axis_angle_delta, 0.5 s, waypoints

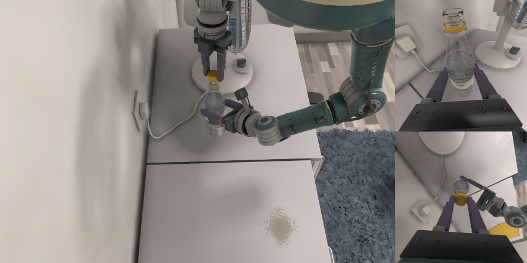R 301 89 1117, 0 1 -100, -84 54 0, 30. L 304 85 977, 56 -70 -44, -78 -62 0, 56. Camera 303 762 1813, 5 -58 -82, -100 0 -6

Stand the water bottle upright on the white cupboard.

right position: -0.1 0.0 -1.3; rotation: 0.15 -0.74 -0.66 0.1; gripper: 0.0
left position: 0.0 0.0 0.1; rotation: -0.74 -0.55 0.38 0.1; gripper: 5.0
